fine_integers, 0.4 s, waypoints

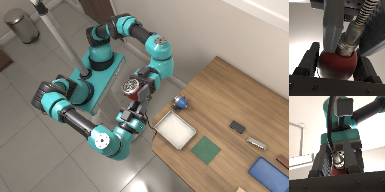R 647 -271 594, 8 99 15, -97 10 -20, 24. L 629 -277 661, -15 -93 33, 97 -8 22, 60. Camera 952 -580 1396, -33 36 -87, 89 42 -16
64673,-27104,59434,-11373,9958,10499,2414,62904,-27747,66130,11126,7447,-12924,6033

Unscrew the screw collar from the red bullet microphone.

64560,-26987,59424,-13005,9141,11989,2414,62905,-27745,66197,11132,7434,-12929,5033
